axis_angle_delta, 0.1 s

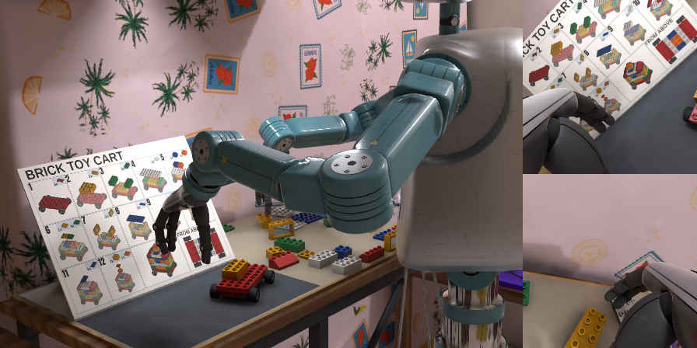R 533 -222 65, 0 0 -100, 50 -87 0, 74, tips 15 2 124, 23 91 126, 7 91 125. L 461 360 143, 0 1 -100, -94 34 0, 80, tips 16 1 124, 24 -95 126, 7 -95 125. Base. Camera -130 1506 585, 35 -91 -23, -93 -36 -2

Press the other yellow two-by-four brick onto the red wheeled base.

right position: 0.1 0.0 -0.5; rotation: 0.00 0.00 1.00 0.6; gripper: 7.4; thumb: 0.0 0.0 0.0; index: 0.0 0.0 0.0; middle: 0.0 0.0 0.0
left position: 0.0 0.0 0.0; gripper: 8.0; index: 0.0 -0.1 0.0; middle: 0.0 -0.1 0.0
base: 0.0 0.0 0.0
